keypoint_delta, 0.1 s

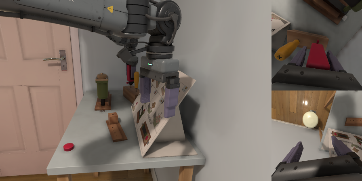R 57 175 423, 0 100 0, -51 0 86, 94. L -28 253 1118, 0 100 0, -45 0 89, 66. Base. Camera 414, 1 31 95, 100 -2 0

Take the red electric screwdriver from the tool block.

R500500500 L500501500500500499500500499 B500500500
